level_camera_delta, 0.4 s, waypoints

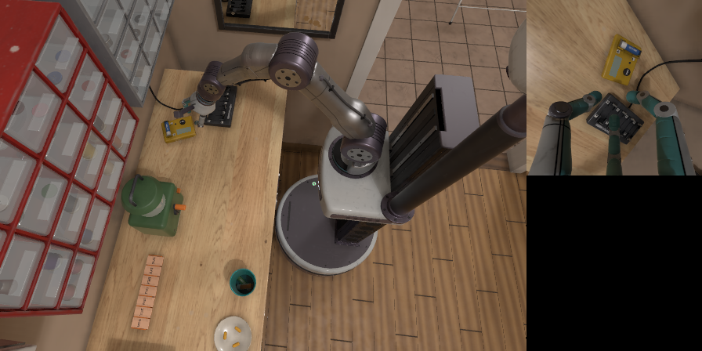R -213 862 552, -40 91 13, -13 -19 97, 36, tips 0 -25 123, 21 12 123, -22 13 123. Camera 996, 0 93 37, 100 0 0

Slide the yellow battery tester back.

done
